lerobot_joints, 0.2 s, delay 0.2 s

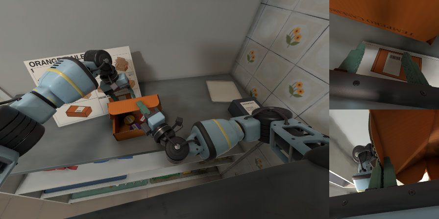R joints 82 29 -97 122 -42 -71 4, 493 7 174, 89 43 14, 15 1 -99, 2. L joints 98 12 -70 54 -99 87 -137, 632 77 90, 0 -25 -97, -7 97 -25, 70. Torso joints 454. Base. Head -12 48. Camera 162 -16 507, 65 -14 -75, -21 -98 0
{"right_j1.pos": 82.5, "right_j2.pos": 29.3, "right_j3.pos": -97.5, "right_j4.pos": 122.5, "right_j5.pos": -42.1, "right_j6.pos": -70.9, "right_j7.pos": 3.7, "right_grip.pos": 2, "left_j1.pos": 98.2, "left_j2.pos": 12.3, "left_j3.pos": -69.9, "left_j4.pos": 53.6, "left_j5.pos": -99.0, "left_j6.pos": 87.1, "left_j7.pos": -137.4, "left_grip.pos": 63, "t1.pos": 453.6, "forward.pos": 0.0, "left.pos": 0.0, "turn_left.pos": 0.0, "pan.pos": -11.9, "tilt.pos": 48.3}

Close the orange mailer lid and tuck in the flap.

{"right_j1.pos": 79.7, "right_j2.pos": 29.7, "right_j3.pos": -98.9, "right_j4.pos": 124.3, "right_j5.pos": -45.5, "right_j6.pos": -72.7, "right_j7.pos": 3.0, "right_grip.pos": 0, "left_j1.pos": 94.4, "left_j2.pos": 11.2, "left_j3.pos": -71.3, "left_j4.pos": 58.4, "left_j5.pos": -100.9, "left_j6.pos": 82.7, "left_j7.pos": -132.4, "left_grip.pos": 63, "t1.pos": 453.5, "forward.pos": -0.1, "left.pos": 0.0, "turn_left.pos": 0.0, "pan.pos": -11.8, "tilt.pos": 48.3}
